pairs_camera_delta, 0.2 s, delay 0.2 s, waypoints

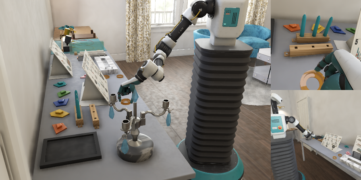R -54 57 1310, -13 99 5, -95 -14 29, 34, tips 15 13 124, 15 78 125, 6 45 63, -10 42 56, -22 42 51. Base. Camera 697, 0 -92 -40

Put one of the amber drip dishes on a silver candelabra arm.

position x=+1 y=+0 z=-1 rotation rx=-0.1 ry=+0.0 rz=+0.0 grip=-14 thumb thumb_x=+1 thumb_y=+15 thumb_z=-2 index index_x=+1 index_y=-15 index_z=-2 middle middle_x=+0 middle_y=+0 middle_z=+0 ring ring_x=+0 ring_y=+0 ring_z=+0 little little_x=+1 little_y=-1 little_z=+1 | base forward=+11 left=+7 turn_left=+10.3
